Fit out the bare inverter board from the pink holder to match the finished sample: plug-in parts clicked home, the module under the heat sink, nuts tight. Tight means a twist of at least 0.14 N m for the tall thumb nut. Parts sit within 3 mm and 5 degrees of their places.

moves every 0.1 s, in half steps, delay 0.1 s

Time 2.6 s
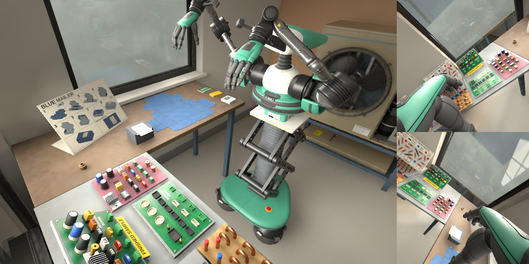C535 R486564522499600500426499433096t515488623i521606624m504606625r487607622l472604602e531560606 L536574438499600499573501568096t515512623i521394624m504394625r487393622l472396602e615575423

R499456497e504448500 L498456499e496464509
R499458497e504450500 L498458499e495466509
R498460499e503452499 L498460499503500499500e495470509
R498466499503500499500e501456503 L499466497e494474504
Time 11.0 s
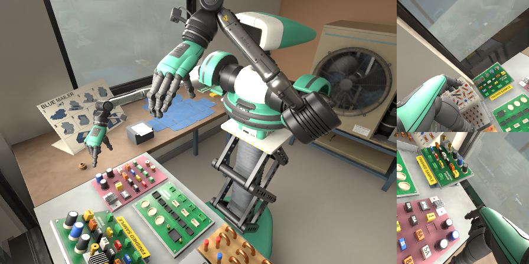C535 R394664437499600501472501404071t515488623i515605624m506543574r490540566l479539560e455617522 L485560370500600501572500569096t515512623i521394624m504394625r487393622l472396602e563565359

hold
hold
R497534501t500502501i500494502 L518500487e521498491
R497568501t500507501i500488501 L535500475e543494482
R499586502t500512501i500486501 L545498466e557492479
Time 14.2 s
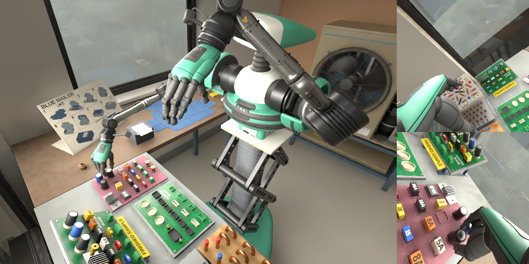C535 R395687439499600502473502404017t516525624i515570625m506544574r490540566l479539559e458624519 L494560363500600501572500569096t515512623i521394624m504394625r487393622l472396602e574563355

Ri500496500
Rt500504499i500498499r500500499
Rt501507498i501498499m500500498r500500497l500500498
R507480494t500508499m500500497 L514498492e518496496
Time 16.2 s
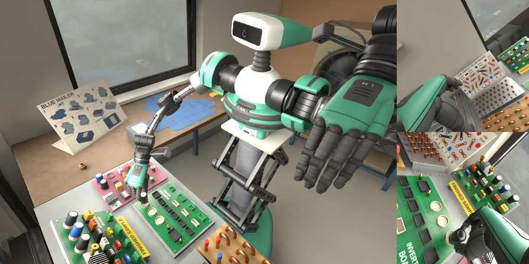C535 R445681398499600501473501404014t515526625i515568625m506544568r490541561l478540555e461634505 L551560320499600501572500569096t515512623i521394624m504394625r487393622l472396602e621575353

L499498502
hold
hold
R497502501493500497500
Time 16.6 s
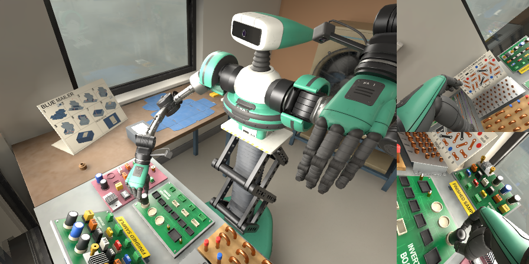C535 R445681398499600501473501404014t515527624i515568626m506544568r490541561l479540555e461634505 L551560320500600500572500569096t515512623i521394624m504394625r487393622l472396602e621575353

R495504502488500498500
R495510502 L499500502
R497512501
R500514500
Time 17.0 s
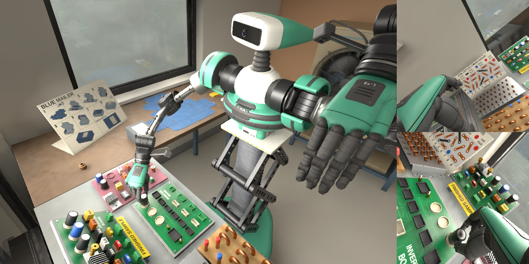C535 R444682398500600496473496404014t515527624i515568626m506544568r490541561l479540555e462634507 L551560320500600500572500569096t515512623i521394624m504394625r487393622l472396602e621575353

R500510500
hold
R500500500
hold
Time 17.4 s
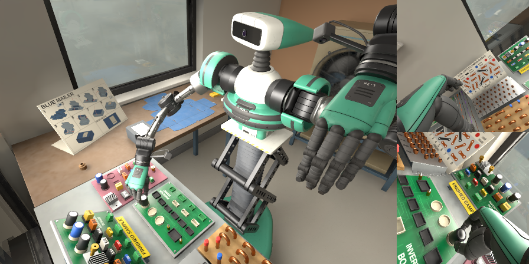C535 R444684398500600496473496404014t515527624i515568626m506544568r490541561l479540555e462635507 L551560319500600501572500569096t515512623i521394624m504394625r487393622l472396602e621575353

R500500500
Rt500503499
Rt500501500i500498500
R500502500t500499500i500501500
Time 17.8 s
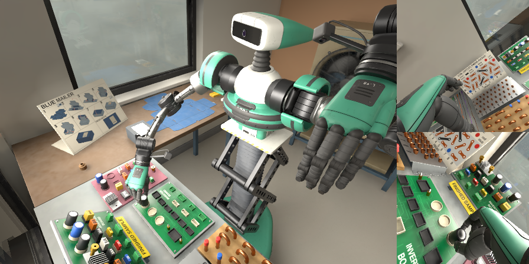C535 R444684398500600496473496404014t515527624i515568626m506544568r490541561l479540555e462635507 L551560320500600500572500569096t515512623i521394624m504394625r487393622l472396602e621575353

Rt500499500
Rt500498500i500502500
R489486507500502500500t500498500i500503500
R473468515500506500500t500496500i500504500
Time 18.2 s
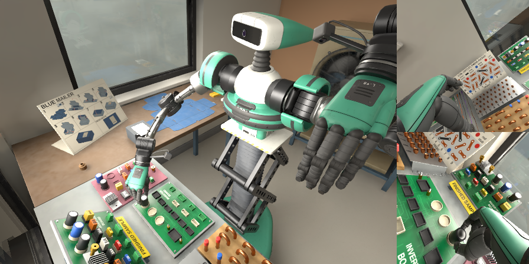C535 R444685398500600496473496404017t515525624i515570626m506544568r490541561l479540555e463635507 L551560320500600500572500569096t515512623i521394624m504394625r487393622l472396602e621575353

R446466529500514500500t500495500m500500502r500500502l500500502
R424480542503520499500m500500504r500499503
R408494551503524499500t500498500m500500505r500499504
R401496553502524501500l500500502
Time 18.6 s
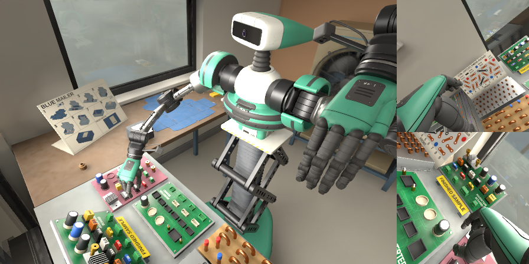C535 R432680404500600497463497407023t515520624i515574626m506544571r491540563l479540557e461632510 L551560320500600500572500569096t515512623i521394624m504394625r487393622l472396602e621575353

R400498554502526501500
R401498553504526501500m500500501r500500501
R399498554504526501500l500499501e488480508
R401500553502526501500
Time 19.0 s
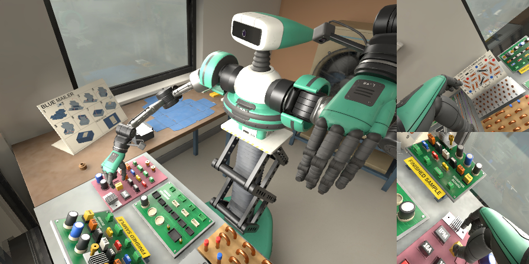C535 R413679416499600499447499415023t515520624i515574626m506544574r491540565l479540558e459629514 L551560320500600500572500569096t515512623i521394624m504394625r487393622l472396602e621575353

R403500553502526501500
R406500550502524501500l500499501
R420504543502522501500
R436510534502518501500
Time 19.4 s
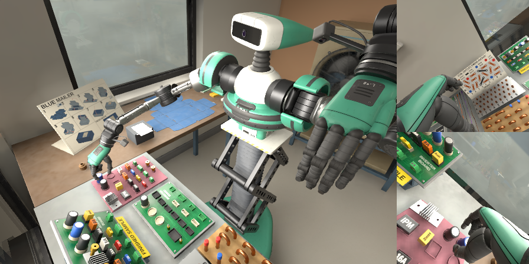C535 R393680426499600500433500425023t515520624i515574626m506544574r491540566l478539559e457626514 L551560320500600500572500569096t515512623i521394624m504394625r487393622l472396602e621575353

R460510521502510501500
hold
hold
hold
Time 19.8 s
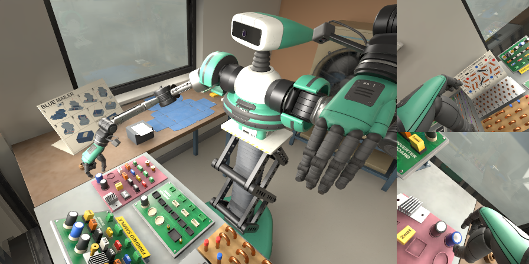C535 R386681430499600501429501430023t515520624i515574626m506544574r491540566l478539560e457626512 L551560320500600500572500569096t515512623i521394624m504394625r487393622l472396602e621575353

hold
R499510502500502500500
R497522501
R499530502501500498500
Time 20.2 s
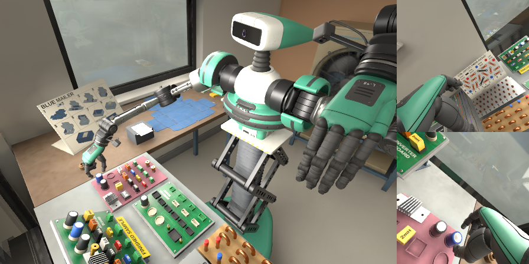C535 R386682430499600501428500430023t515520624i515574626m506544574r491540566l478539560e457626512 L551560320500600500572500569096t515512623i521394624m504394625r487393622l472396602e621575353

R499528502
R499518502
hold
hold
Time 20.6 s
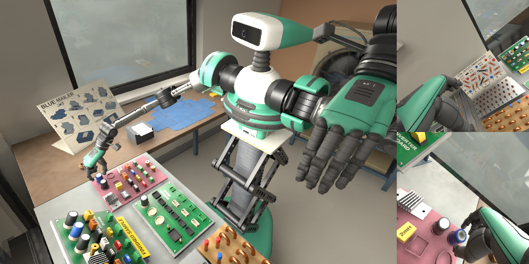C535 R386687431500600502429501430023t515520624i515574626m506544574r491540566l478539560e458627511 L551560320500600500572500569096t515512623i521394624m504394625r487393622l472396602e621575353

hold
Rt500505500i500493500
hold
Rt500505500i500493500
Rt500504500i500493500
Rt500501500i500497499
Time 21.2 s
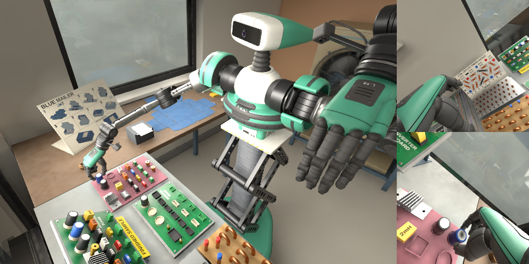C535 R386687431500600502429501430016t515525625i515567626m507544574r491540566l478539560e458627511 L551560320500600500572500569096t515512623i521394624m504394625r487393622l472396602e621575353

Rt500504499i501494498m500500499r499500499l501501499
R503484499m500500497r499500498l501501498
R503454497t500507499i500494499r500500497l501500497
R511428493i500495499m500500497l500500497
